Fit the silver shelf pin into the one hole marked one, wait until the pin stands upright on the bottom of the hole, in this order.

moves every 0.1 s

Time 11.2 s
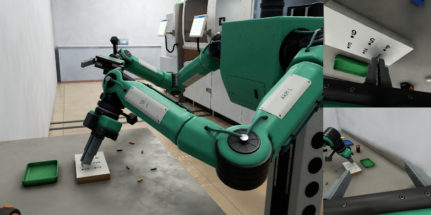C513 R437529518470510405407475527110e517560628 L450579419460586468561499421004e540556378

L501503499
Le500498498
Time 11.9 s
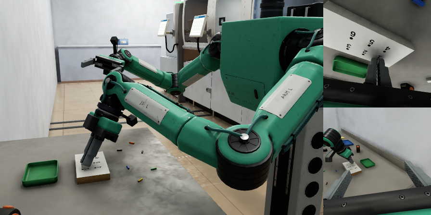C513 R437529518470510405407475527110e517561628 L450580418460586468561499421004e540555377

L501501500
L501501500
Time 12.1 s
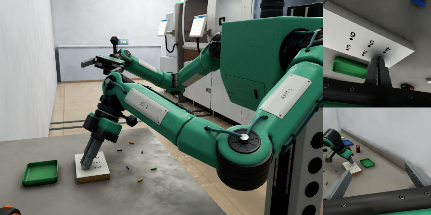C513 R437529518470510405407475527110e517561628 L450580418460586468561499421004e540555378

hold
L502500500
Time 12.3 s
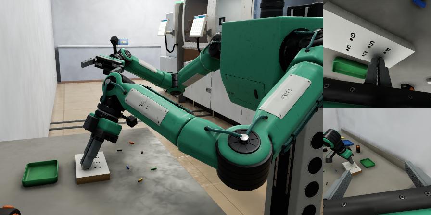C513 R437529518470510405407475527110e517561628 L450580419460586468561499421004e540556378

L502501500
hold
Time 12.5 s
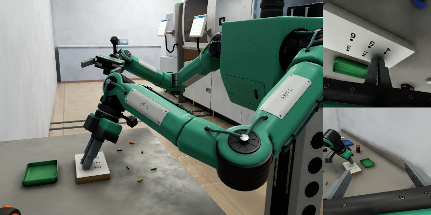C513 R437529518470510405407475527110e517561628 L450580419460586468561499421004e540556378

L501502499
hold
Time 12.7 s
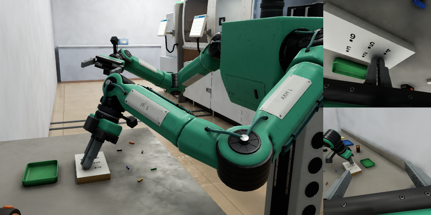C513 R437529518470510405407475527110e517561628 L450581419460586468561499421004e540556378

L501501499
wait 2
L501499500500500500515
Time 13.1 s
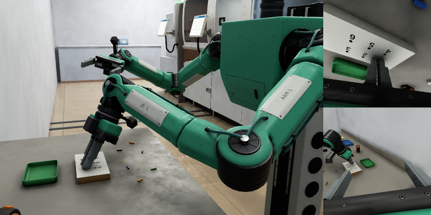C513 R437529518470510405407475527110e517561628 L450581418460586468561499421004e540556378

hold
hold
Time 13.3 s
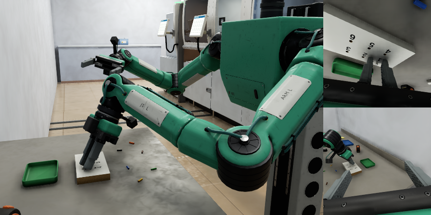C513 R437529518470510405407475527110e517561628 L450581419460586468561499421018e540556378

hold
hold
hold
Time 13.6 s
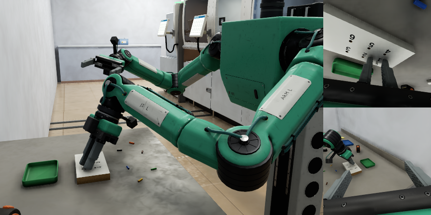C513 R437529518470510405407475527110e517561628 L450581419460586468561499421019e540556378

L503493500500500500503
L505485501500500500514
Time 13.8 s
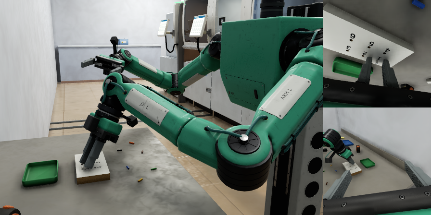C513 R437529518470510405407475527110e517561628 L450580419460586468561499421031e540556378

L507473503
L509464505500500500511
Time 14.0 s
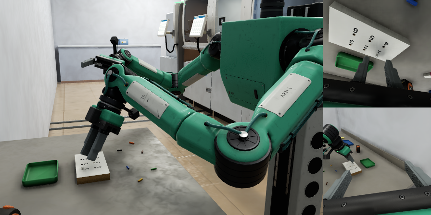C513 R437529518470510405407475527110e517561628 L451575419460586468561499421033e539554377

L509460506e490483500
L509462506500500500506e490476497
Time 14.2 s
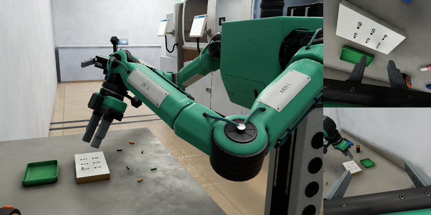C513 R437529518470510405407475527110e517561628 L453564421460586468561499421050e537551377

L507470505e491472494
L506480502e494475493
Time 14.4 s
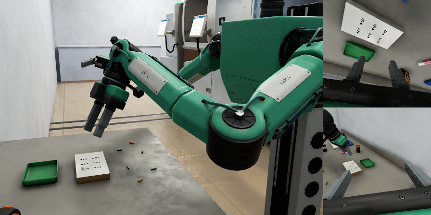C513 R437529518470510405407475527110e517560628 L455559423460586468561499421050e535544376

L504490500500500500500e497486496
L502496500
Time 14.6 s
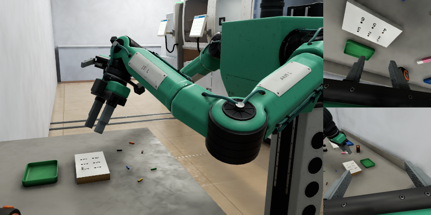C513 R437529518470510405407475527110e517561628 L455557423460586468561499421050e534541375

hold
hold
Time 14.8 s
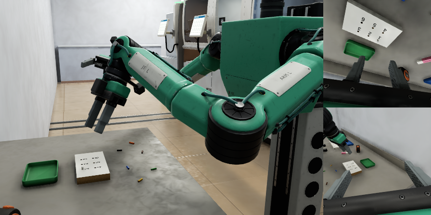C513 R437529518470510405407475527110e517561628 L455557423460586468561499421050e534541375

L501499499
hold
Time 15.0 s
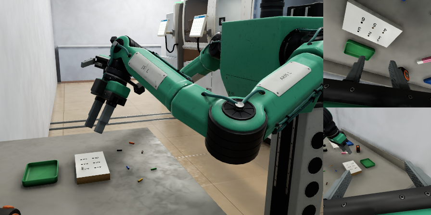C513 R437529518470510405407475527110e517560628 L455557423460586468561499421050e534541375

hold
hold
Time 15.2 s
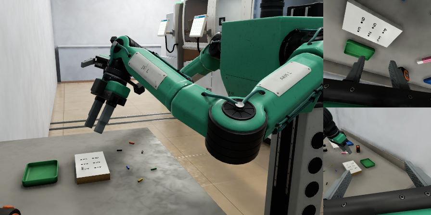C513 R437529518470510405407475527110e517560628 L455557423460586468561499421050e534541375

hold
hold
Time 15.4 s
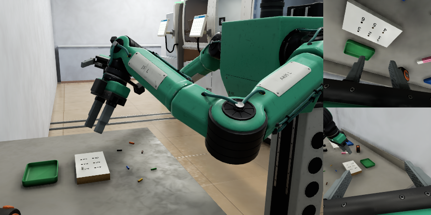C513 R437529518470510405407475527110e517560628 L455557423460586468561499421050e534541375

hold
hold
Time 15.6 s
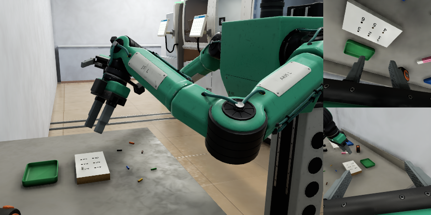C513 R437529518470510405407475527110e517560628 L455557423460586468561499421050e534541375

hold
hold
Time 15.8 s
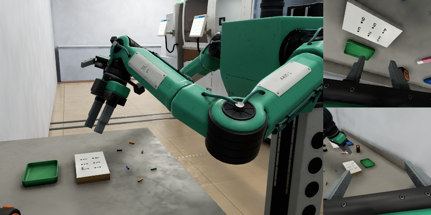C513 R437529518470510405407475527110e517560628 L455557423460586468561499421050e534541375

hold
hold
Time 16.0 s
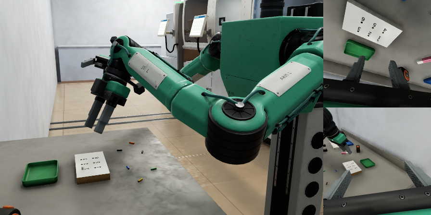C513 R437529518470510405407475527110e517560628 L455557423460586468561499421050e534541375

done
